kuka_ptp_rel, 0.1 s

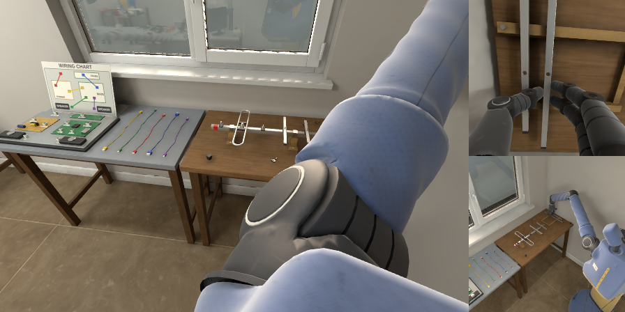R joints 37 117 -111 62 -25 47 44, -83 -1175 31, 3 1 -100, 95 31 3, 10, tips 0 -17 177, 15 15 178, -15 16 178. Torso joints 587. Base. Head -63 40. Camera 88 -87 653, 35 -68 -64, -89 -45 0

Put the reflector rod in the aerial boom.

GRIP(0.0)
SET_thumb({thumb_x 0.0, thumb_y 2.1, thumb_z -1.3})
SET_index({index_x 0.0, index_y -0.9, index_z -0.9})
SET_middle({middle_x 0.0, middle_y -1.8, middle_z -0.7})
